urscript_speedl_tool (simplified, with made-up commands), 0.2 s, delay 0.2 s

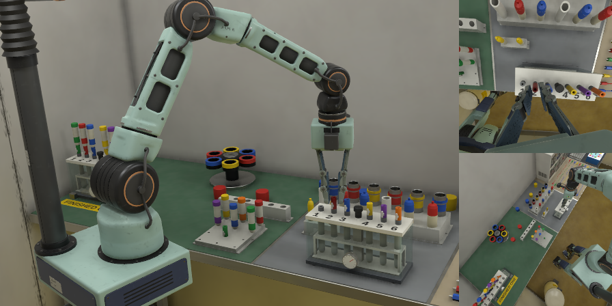R 206 598 1396, 0 100 0, 98 0 -22, 20. Base. Camera 1640, -2 32 95, 100 7 0

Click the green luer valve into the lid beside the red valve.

speedl(in_tool([0.003, -0.014, -0.099, 0.00, 0.00, 0.00]), a=5)
rq_move(218)
set_base([0.000, 0.000, 0.00])
